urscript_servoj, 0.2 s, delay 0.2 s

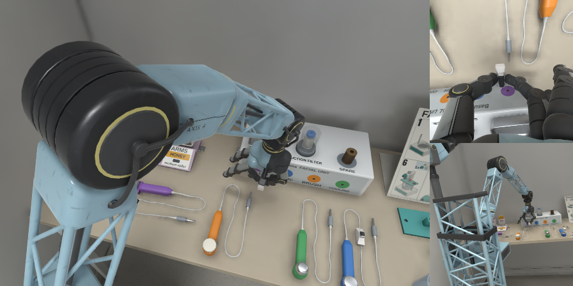R joints 16 22 2 109 5 46 -116, 664 -132 88, 6 7 -100, -15 99 6, 11, tips 0 -18 175, 30 110 168, 0 16 177, -30 110 168. Torso joints 331. Camera 163 -264 831, 56 34 -75, 52 -86 -1
servoj([0.2736, 0.3926, 0.0275, 1.8989, 0.0949, 0.8086, -2.0287])
rq_move(237)
set_thumb([0.000, -0.018, 0.175])
set_index([0.030, 0.110, 0.168])
set_middle([0.000, 0.016, 0.177])
set_ring([-0.030, 0.110, 0.168])
set_torso([0.331])

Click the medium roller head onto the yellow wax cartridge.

servoj([0.1280, 0.3030, -0.0037, 1.8516, 0.0728, 0.9218, -1.6132])
rq_move(255)
set_thumb([0.000, 0.009, 0.161])
set_index([0.030, 0.099, 0.175])
set_middle([0.000, -0.023, 0.154])
set_ring([-0.030, 0.099, 0.175])
